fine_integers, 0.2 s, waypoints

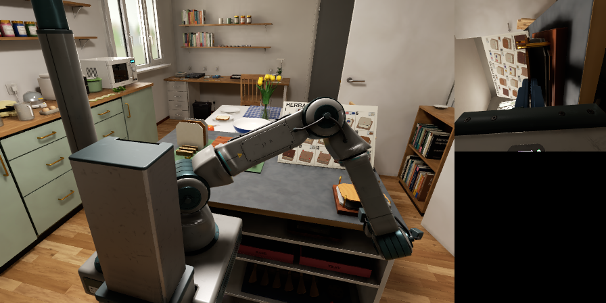R 336 -513 58, 99 1 -16, -16 0 -99, 3. Base. Camera -451 -258 560, 87 25 -42, 27 -96 -1
33585,-51291,5775,-13305,13120,-11205,272,0,0,0

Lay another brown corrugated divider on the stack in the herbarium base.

33576,-51253,5838,-13306,13126,-11204,2372,2,0,-4
